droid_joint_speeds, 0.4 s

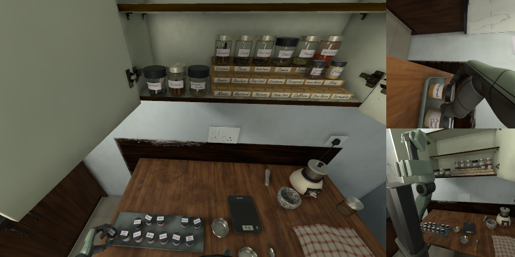R joints -103 25 43 -67 -73 47, 166 555 65, 72 -27 -64, 42 91 9, 40, tips 19 15 148, 20 97 150, 7 52 90, -13 48 79. Torso joints 771. Base. Head 24 38. Camera 109 35 1004, 72 32 -62, 40 -92 0

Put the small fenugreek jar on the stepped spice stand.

[0.00, 0.00, 0.01, 0.00, 0.00, 0.00, 0.74, 0.000, 0.011, 0.000, 0.000, -0.011, 0.000, 0.000, 0.000, 0.000, 0.000, 0.000, 0.000, 0.000, 0.000, 0.000, 0.000, 0.00, 0.00]
